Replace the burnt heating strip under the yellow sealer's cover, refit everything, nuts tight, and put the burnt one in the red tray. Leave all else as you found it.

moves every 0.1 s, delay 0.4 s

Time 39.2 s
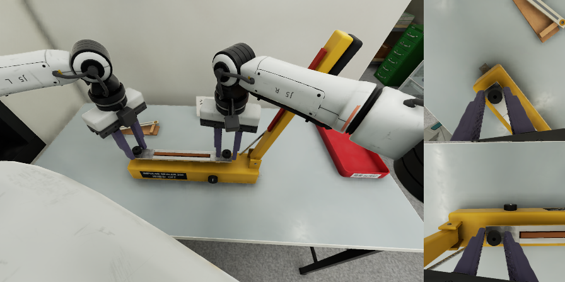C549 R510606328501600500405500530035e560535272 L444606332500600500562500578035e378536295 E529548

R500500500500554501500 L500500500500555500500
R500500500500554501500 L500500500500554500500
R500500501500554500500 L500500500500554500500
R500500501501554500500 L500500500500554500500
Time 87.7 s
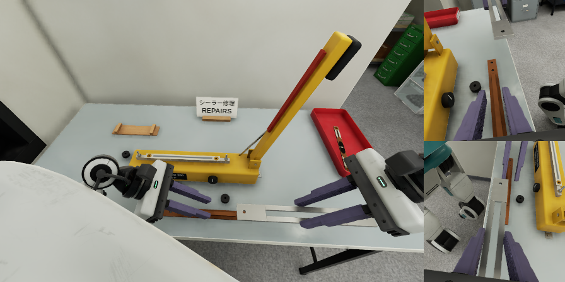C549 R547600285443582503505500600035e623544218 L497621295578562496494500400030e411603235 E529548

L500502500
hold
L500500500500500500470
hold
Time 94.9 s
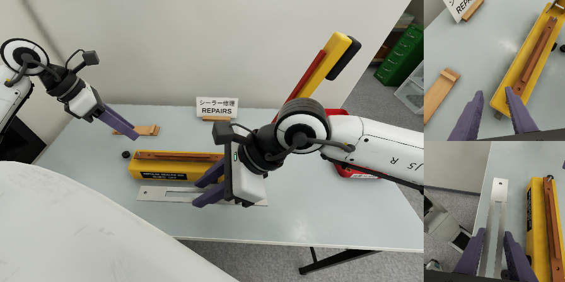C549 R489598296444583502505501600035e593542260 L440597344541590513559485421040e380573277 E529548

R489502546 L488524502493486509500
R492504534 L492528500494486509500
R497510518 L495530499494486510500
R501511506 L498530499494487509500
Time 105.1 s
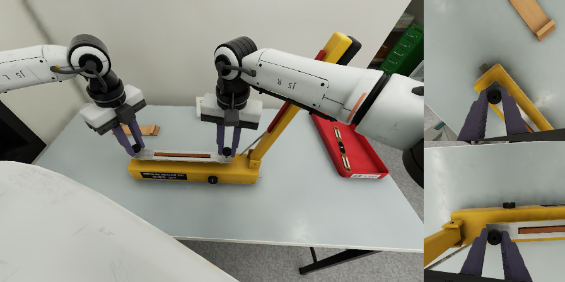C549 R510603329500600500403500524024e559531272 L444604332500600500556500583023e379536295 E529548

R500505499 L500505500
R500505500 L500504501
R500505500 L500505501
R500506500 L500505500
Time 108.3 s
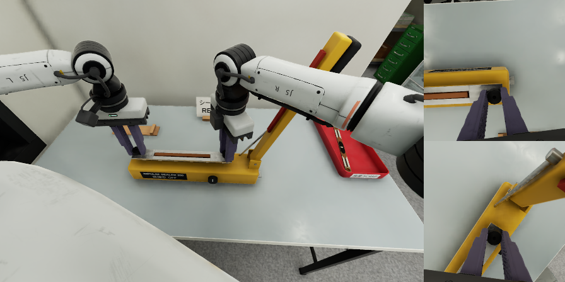C549 R510606329500600500529500404024e559533273 L444606332500600500400500505023e379535296 E529548

R500501499500512500500 L500502500500512500500
R500501500
hold
hold
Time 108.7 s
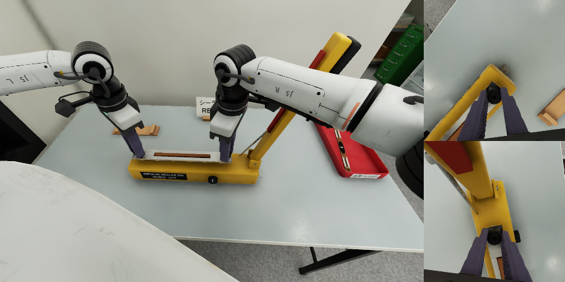C549 R510606329500600500454500411024e560534273 L444606332500600500431500573023e379536295 E529548

hold
hold
R500500500500477500500 L500500500500477500500
R500500500500454500500 L500500500500454500500
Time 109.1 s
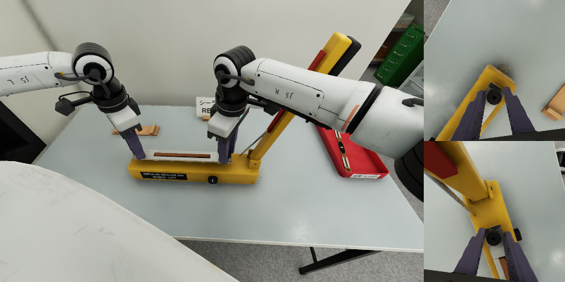C549 R510607328500600500450500413034e560534272 L444607332500600500435500576034e379536295 E529548

R500500500500446500500 L500499500500447500500
R500500500500446500500 L500499500500446500500
R500500500500446499500 L500500500500446500500
R500500500500445499500 L500500500500446500500
R500499500499445500500 L500499500500445500500
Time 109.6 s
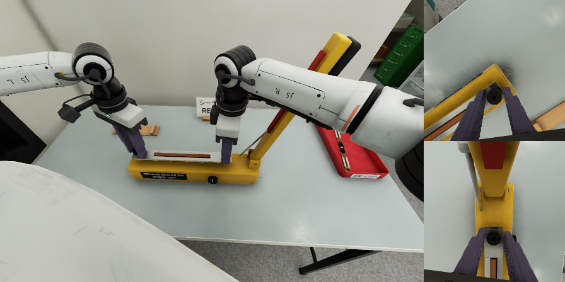C549 R510607328500600500492500400034e560534272 L444607332500600500409500541034e379535295 E529548

R500499500499446500500 L500499500500445500500
R500500500500446500500 L500500500500446499500
R499501500500445500500 L500501500500446499500
R499500501500445500500 L500501500500446500500
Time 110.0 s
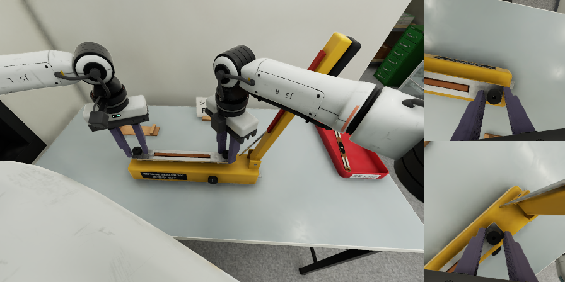C549 R510607328500600500568500427034e560535272 L444607332499600500408500461034e379534296 E529548

R500500500500446500500 L500500500500446501500
R501500500500446500500 L501499500500446500500
R500500500500446500500 L500500500500446500500
R500500500500446500500 L500501500500446500500
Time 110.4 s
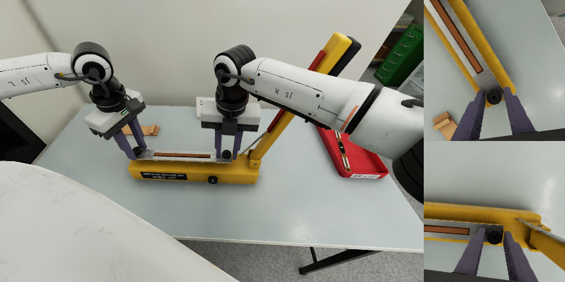C549 R510606328500600500600500500034e560535272 L444607332500600500466500406034e379538295 E529548

R500500500500445500500 L500500500500446500500
R500500500499445500500 L501500500500446500500
R500500500499446499500 L500500500500445500500e499506499
R500500500500446500500 L500500500501445500500
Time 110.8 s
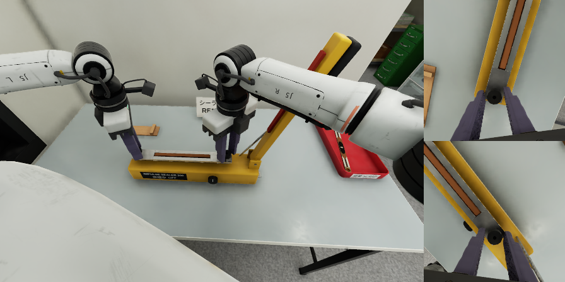C549 R510606328500600500568500573034e560535272 L444607332500600500545500411034e379534296 E529548

R499500500500446500500 L500500501501446500500
R500500500500446500500 L500500500500446500500
R500501500500445500500 L500500500500446500500
R500500500499445500500 L500500500500446500500
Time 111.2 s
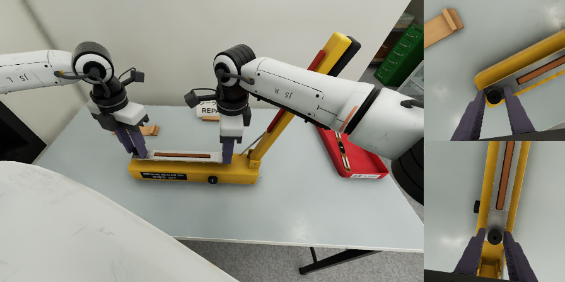C549 R510606328500600500493500600034e559535273 L444606332500600500596500473034e379534296 E529548

R500500500499446499500 L500500500500446500500
R500500500500446499500 L500500500500446500500
R500500500500446500500 L500500500500446500500
R500500500500446500500 L500500499500446500500
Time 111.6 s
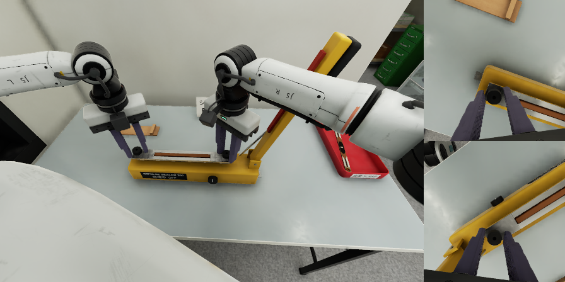C549 R510606328500600500421500562034e560535272 L444606332500600500585500552034e379536295 E529548

R500500500500449500500 L499500499500449500500
R500500500500468500500 L499500500500468500500
R500500500500489500500
L500500500
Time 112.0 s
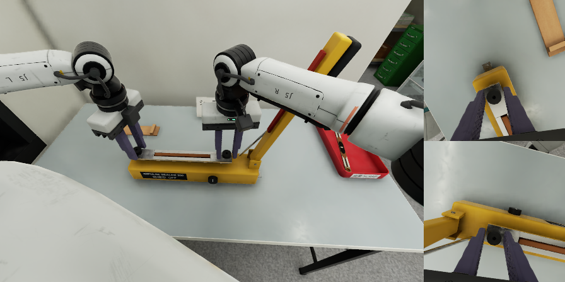C549 R510606329500600500401500485034e560535273 L444606332500600500520500598034e379534296 E529548

R500500500500500500466 L500500500500500500465
hold
hold
hold
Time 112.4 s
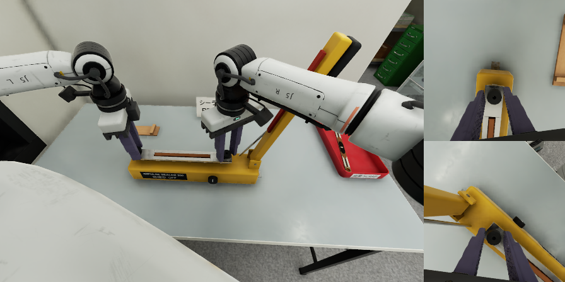C549 R510606328500600500414500449034e560535272 L444606332500600501482499598034e379536295 E529548

hold
hold
R500500500500504500500 L500500500500504500500
R500500500500523500500 L500500500500523500500
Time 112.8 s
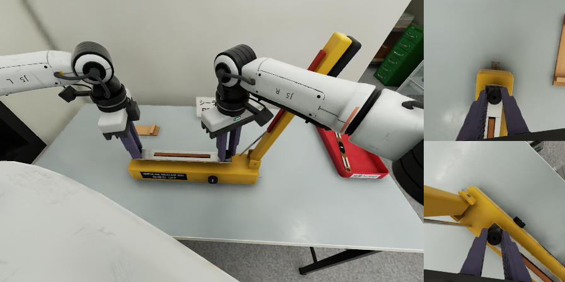C549 R510606329500600500414500449024e560535272 L444606332500600500482499598025e379535295 E529548

R500500500500543500500 L500500500500543500500
R500500500500552500500 L500500500500552500500
R500500500500554500500 L500500500500554500500
R500500500500555500500 L500500500500555500500
R500500500500555500500 L500500500500555500500
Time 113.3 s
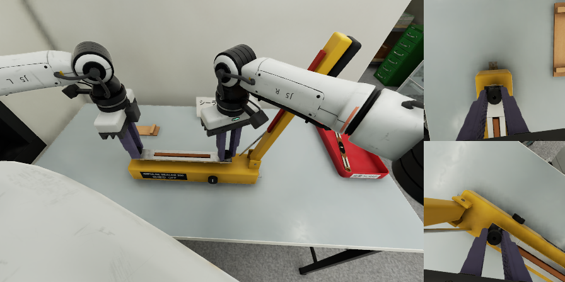C549 R510606329500600500404500470024e560535272 L444606332500600500506500600025e379535295 E529548

R500500500501554500500 L500500500500554500500
R500500500501554500500 L500500500500554500500
R500500500500554500500 L500500500500554500500
R500500500500554501500 L500500500500554500500
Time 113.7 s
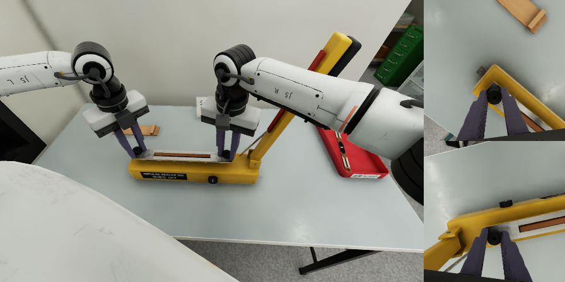C549 R510606329500600500413500550024e559535273 L444606332500600500577500564025e379536295 E529548

R500500500501554501500 L500500500500555500500
R500500499501555500500 L500500500500555501500
R500500499501555500500 L500500500500554500500
R500500499501554500500 L500500500500554500500
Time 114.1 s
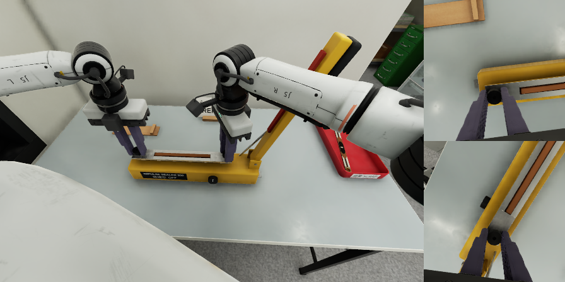C549 R510606329500600500477500597024e559535273 L444606332500600500599500488025e379536295 E529548

R500500499501554500500e502503500 L500500500501554500500
R500500499501554500500 L500500500500554500500e499502499
R500500499501554500500 L500500500500554500500
R500500499501554500500 L500500500501555500500
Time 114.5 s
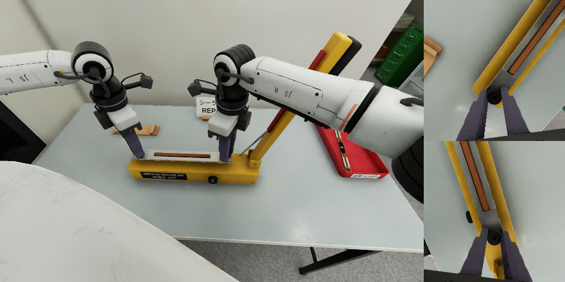C549 R510606329500600499556500583024e559534272 L444606332500600500558500419025e379535295 E529548

R500500499500554500500 L500500500501555500500
R500500499500555500500 L500500500501554500500e499501500
R500500499500555500500 L500500500501554500500
R500500499500554500500 L500500500500554500500
